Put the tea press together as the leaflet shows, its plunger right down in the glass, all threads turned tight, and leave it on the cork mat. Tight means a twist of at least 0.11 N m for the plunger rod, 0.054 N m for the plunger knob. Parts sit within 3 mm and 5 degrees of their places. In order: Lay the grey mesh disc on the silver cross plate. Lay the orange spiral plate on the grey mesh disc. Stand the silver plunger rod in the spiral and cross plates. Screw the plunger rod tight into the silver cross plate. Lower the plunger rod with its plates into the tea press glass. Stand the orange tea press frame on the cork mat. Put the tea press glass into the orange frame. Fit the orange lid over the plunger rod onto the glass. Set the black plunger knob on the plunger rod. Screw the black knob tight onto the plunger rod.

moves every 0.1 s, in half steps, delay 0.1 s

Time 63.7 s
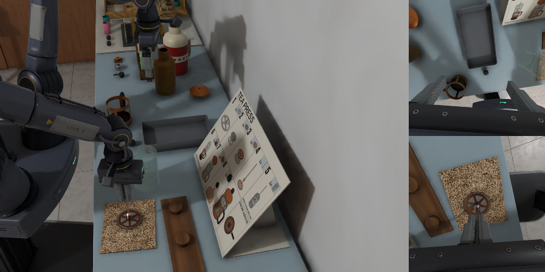C539 R448708432500600500401500513005e394601401 L459658530500600500495500400110e383594549

R496502501502566499500
R498500501502528499510
hold
R498500501500500500500
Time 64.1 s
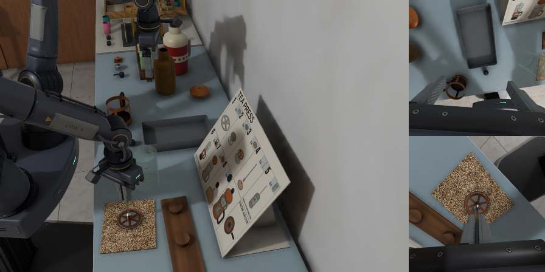C539 R448708432500600500413500550005e394600403 L459659530500600500495500400110e383594549

hold
hold
hold
R498498501502492499500
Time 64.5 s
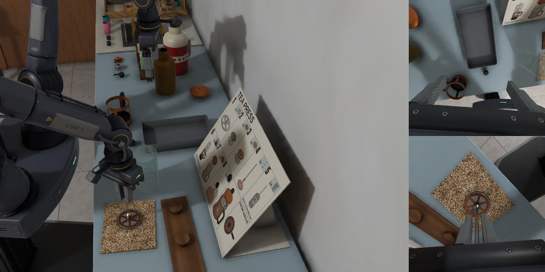C539 R448708432500600500413500550015e394600404 L459659530500600500495500400110e383594549

R498498501502456499500
R498498501500416500500
R498500499500392500500
R498500501500386500500
